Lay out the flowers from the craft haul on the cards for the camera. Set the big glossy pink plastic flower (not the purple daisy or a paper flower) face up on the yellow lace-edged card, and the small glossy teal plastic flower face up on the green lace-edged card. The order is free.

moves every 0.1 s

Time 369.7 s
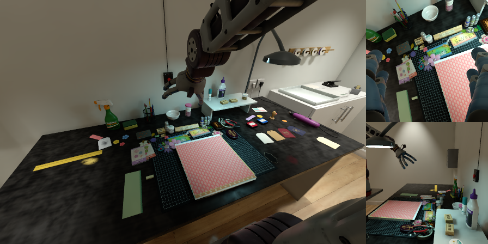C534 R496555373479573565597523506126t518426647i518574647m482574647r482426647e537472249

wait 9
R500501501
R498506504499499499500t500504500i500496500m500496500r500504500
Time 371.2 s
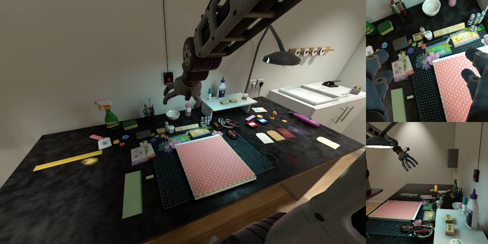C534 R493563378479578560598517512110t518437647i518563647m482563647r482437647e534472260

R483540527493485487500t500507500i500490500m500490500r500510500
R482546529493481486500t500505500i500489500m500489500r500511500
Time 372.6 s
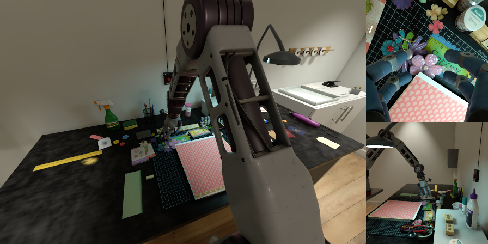C534 R478628401486597518554492584051t518465642i518532641m482532641r482468641e510500327

Ri500508500m500508500r500492500
R500499500500500500500
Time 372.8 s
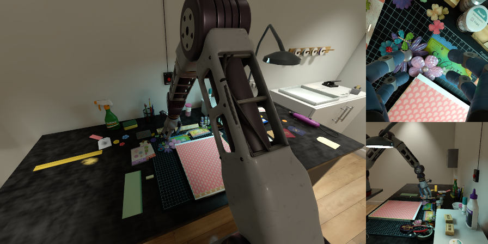C534 R478629401486597518554492584062t518460642i518538641m482538641r482462641e510501327

hold
hold
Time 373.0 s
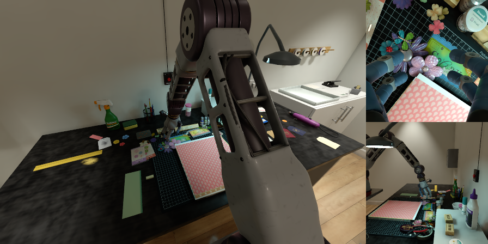C534 R478629401486597518554492584064t518460641i518540641m482540641r482460641e510501327

R499505500
R499510500
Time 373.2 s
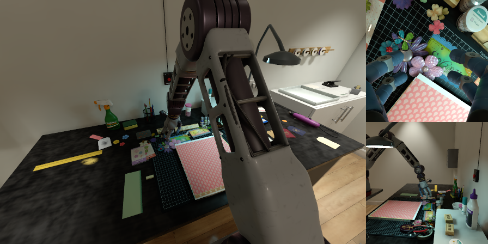C534 R478630401486597518554492584064t518460641i518540641m482540641r482460641e509501328

R498517500
R497519500
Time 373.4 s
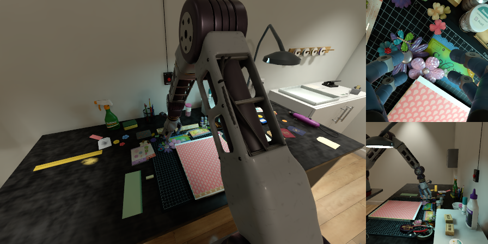C534 R478633401486597518554492584064t518460641i518540641m482540641r482460641e509503329

R497521500500500499500
R499519500
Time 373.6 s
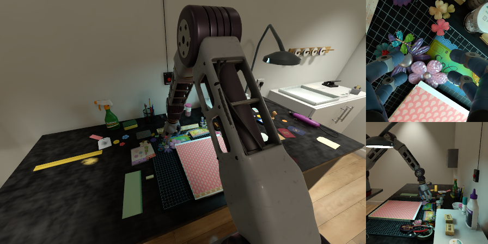C534 R477637401487598518554492584064t518460641i518540641m482540641r482460641e507505331

R500517500
R500512500t500502498i500498498m500498498r500502498
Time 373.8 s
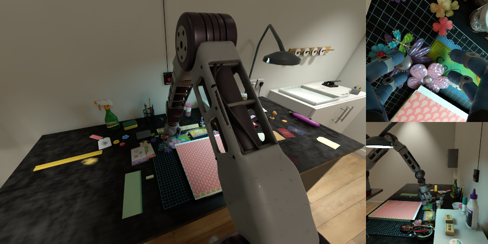C534 R477641401487598518554492584064t518460641i518540641m482540641r482460641e507507333

R500508500t500503499i500497500m500497500r500503500
R500505501t500505499i500493499m500493499r500507499
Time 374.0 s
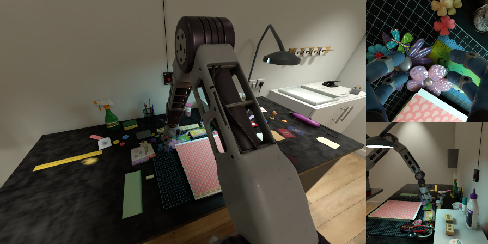C534 R477643401487598518554492584061t518462640i518538640m482538640r482462640e506508334

R500504501t500501497i500498497m500498497r500502497
R500505501t500501500i500497499m500497499r500503499
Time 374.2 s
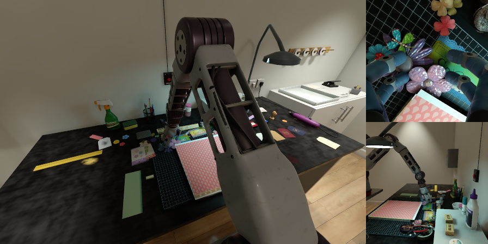C534 R477643401487598517554492584054t518464640i518535640m482535640r482464639e506509334

R501504500t500502501i500496500m500496500r500505500
R502503499i500496500m500495500
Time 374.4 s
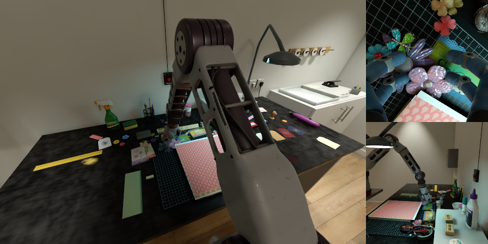C534 R477644402487598517554492584054t518464640i518534639m482535639r482464638e506509334

Rt500503499i500496498m500495498r500506499
Rt500502498
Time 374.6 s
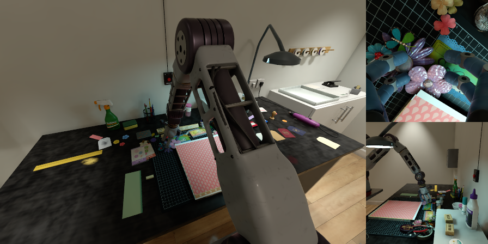C534 R477644401487598517554492584049t518466640i518531639m482535639r482465638e506509334

hold
Rm500495498
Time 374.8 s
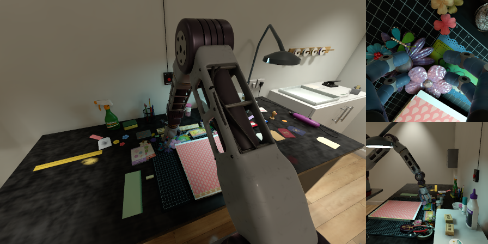C534 R477644401487598517554492584046t518467638i518530637m482535638r482465638e506509334

R501501501500501500500
R501500503499502501500
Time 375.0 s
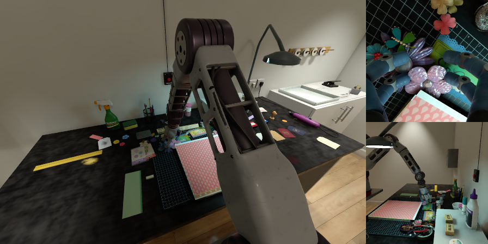C534 R477644401487598517555492583047t518467638i518530637m482534638r482465637e506509335

R502499507500506501500m500496499
R503499512500510500500
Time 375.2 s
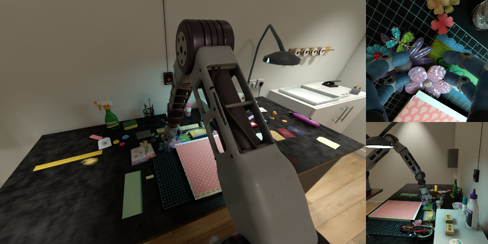C534 R478644403487598517558493582047t518467638i518530637m482534638r482465638e507509335

R504499516500513500500
R505499519500516500500
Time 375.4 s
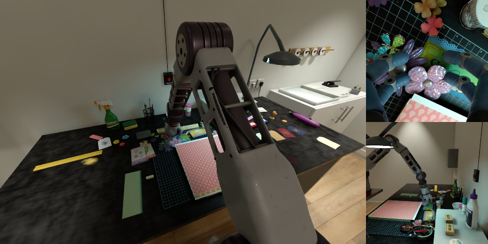C534 R479644406489598518565493576047t518467638i518530637m482534638r482465638e507511336

R505499520499517501500
R505500520498517503500t500501498i500499498m500497498r500504498
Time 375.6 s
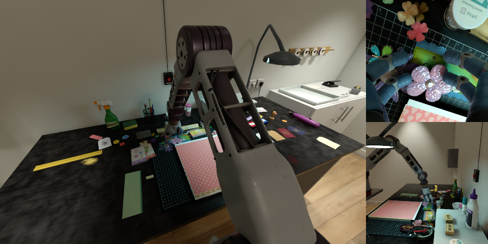C534 R480643410490598519574494567047t518467638i518530637m482531637r482469637e507512338

R506502519497516504500m500498498r500502498
R506503517498515504500t500501498i500499498m500498498r500502498
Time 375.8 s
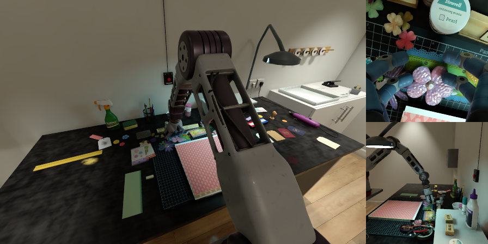C534 R481643414490598518581498558045t518468637i518529636m482529636r482471636e508514340

R504505513499512502500t500501498i500499498m500499498r500501498
R503505509500508501500t500501498i500499498m500499498r500501498
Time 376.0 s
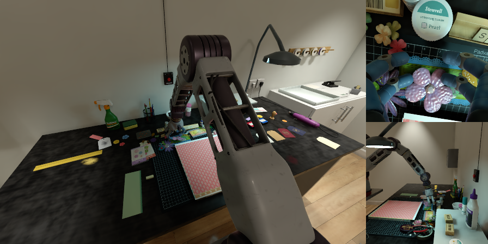C534 R482644417490598518587500550044t518469636i518529635m482528634r482471635e509516341

R501505505500504500500t500501498i500499498m500499498r500502498
R501505501t500501498i500498495m500498496r500504495
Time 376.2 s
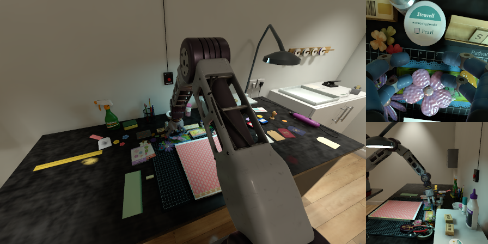C534 R482645418490598518588500547042t518469634i518528633m482528632r482470634e508517342

R500503500t500502496r500505495
Rt500504496i500497497m500496498r500506496
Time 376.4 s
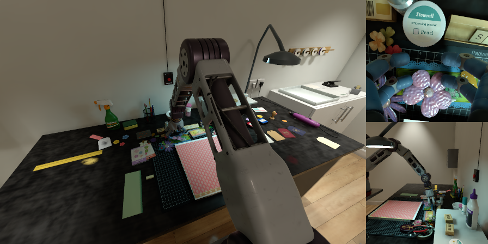C534 R482646418491598518588500547040t518470633i518526630m482527630r482472631e508518342

R500498500r500505498
R500494499t500500499i500503501m500502501r500498501
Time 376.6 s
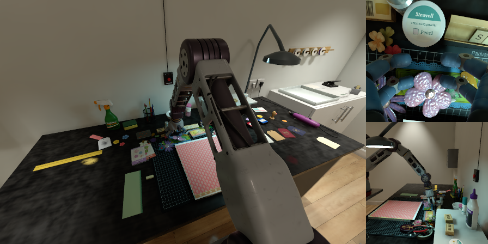C534 R482645418491598518588500547036t518473630i518525629m482525629r482474629e508518342

R500489499t500499500
R500485500t500498501
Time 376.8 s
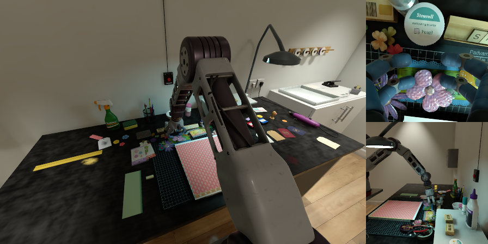C534 R482643418490598519588500547039t518472630i518527630m482527630r482473630e509516341

R500480500
R500479500
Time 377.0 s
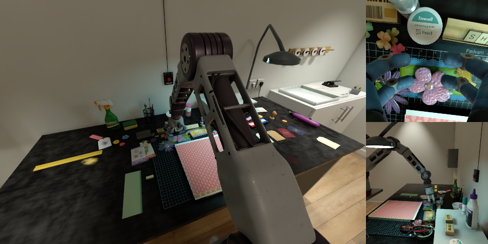C534 R482639418490598519588500547041t518471631i518528630m482528630r482472631e509514340

R500486500
R500495500
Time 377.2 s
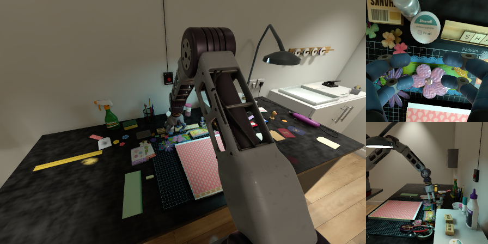C534 R482636418490598519588500547041t518471631i518528630m482528630r482471631e510512338

hold
hold
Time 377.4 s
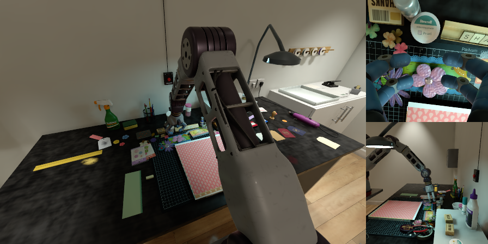C534 R482636418490598519588500547041t518471631i518528630m482528630r482471631e510512338

R501501499500503499500i500501500m500501500
R502501498501506497500t500496501i500504501m500505501r500496501
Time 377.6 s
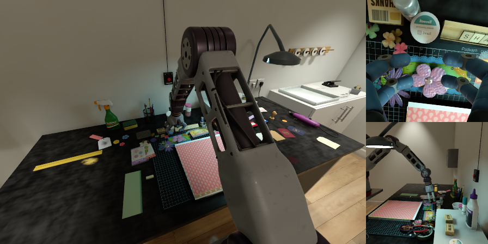C534 R482636418491598519589499546041t518471631i518529630m482528630r482471631e509512338

R503501498502509496500t500493506i500508506m500508506r500492506
R503501498502511496500t500490510i500509510m500509510r500490510
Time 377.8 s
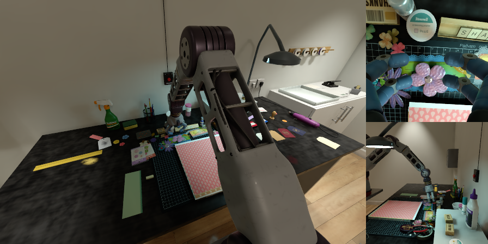C534 R483636418495598520591496540048t518468633i518532632m482532632r482468632e508512338

R504501498501511495500t500493508i500508509m500508509r500492509
R504501498501511495500t500495505
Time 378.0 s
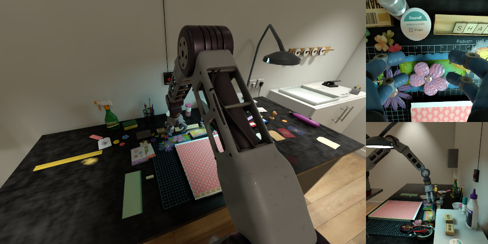C534 R484636417500598522594493533061t518461640i518539639m482538639r482461640e507512337

R504501498501510496500t500496503
R503502498502508496500t500499501
